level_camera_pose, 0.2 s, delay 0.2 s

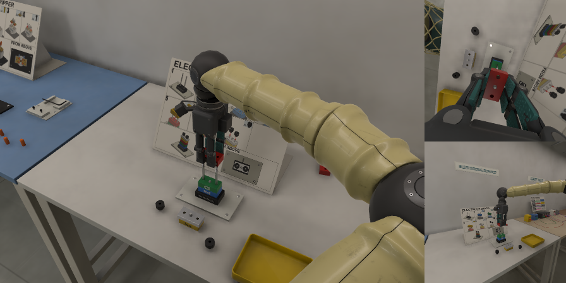R -2 576 642, 0 100 0, 48 0 88, 31. Base. Camera 744, 0 64 77, 100 -1 0
R500644411500600500548500588031 B500500500

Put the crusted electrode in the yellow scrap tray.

R506643400500600500554500584000
